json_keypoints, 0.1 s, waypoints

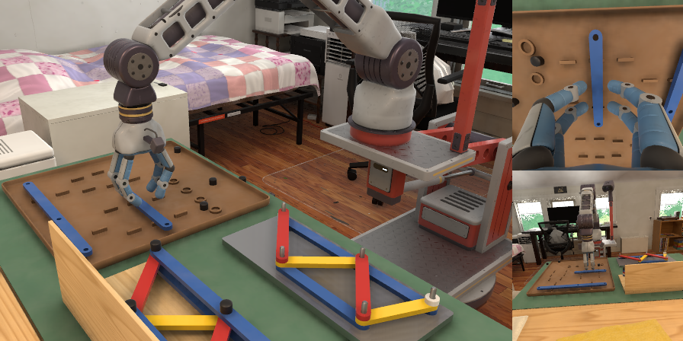R 995 -26 53, 0 0 -100, 100 0 0, 29, tips 18 -23 147, 18 23 147, -18 23 146, -18 -23 146. Base. Camera 1381 802 508, -57 -71 -42, -78 62 1
{"arm": {"points": [995.6, -26.3, 172.9, 970.7, -25.6, 53.0, 1020.2, -25.8, 52.9], "thumb": [18.5, -22.7, 146.5], "index": [18.4, 22.7, 146.7], "middle": [-18.4, 22.8, 146.3], "ring": [-18.4, -23.1, 146.1]}, "base": [0.0, 0.0, 0.000]}

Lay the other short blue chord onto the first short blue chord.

{"arm": {"points": [995.7, -26.3, 167.9, 970.7, -25.7, 48.0, 1020.2, -25.8, 47.9], "thumb": [18.5, -22.8, 146.5], "index": [18.4, 22.6, 146.7], "ring": [-18.4, -23.2, 146.0]}, "base": [0.0, 0.2, 0.000]}
